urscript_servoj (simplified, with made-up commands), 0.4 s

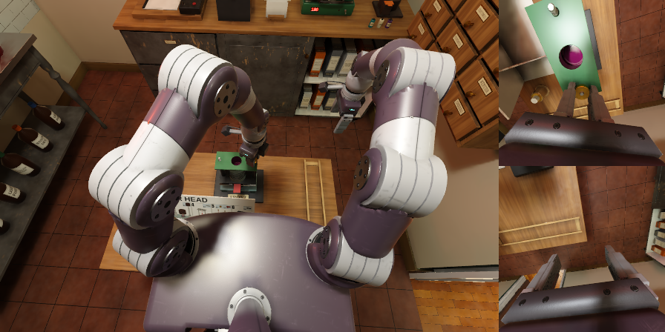R joints 12 32 28 69 0 50 78, 523 -284 312, 0 0 -100, 100 0 0, 83. L joints -30 21 35 97 0 26 -87, 377 8 258, 0 0 -100, 89 -45 0, 26. Torso joints 838. Base. Head 3 63. Camera 7 2 934, 45 2 -89, 5 -100 0
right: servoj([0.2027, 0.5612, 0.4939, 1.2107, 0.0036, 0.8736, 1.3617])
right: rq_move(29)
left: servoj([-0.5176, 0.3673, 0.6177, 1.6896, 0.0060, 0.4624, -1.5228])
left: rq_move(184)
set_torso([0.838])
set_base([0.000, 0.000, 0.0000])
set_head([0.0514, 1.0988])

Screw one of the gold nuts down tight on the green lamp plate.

right: servoj([0.2029, 0.5599, 0.4945, 1.2120, 0.0037, 0.8727, 1.3614])
left: servoj([-0.5186, 0.3669, 0.6181, 1.6895, 0.0053, 0.4655, -2.0348])
left: rq_move(254)
set_head([0.0499, 1.0973])
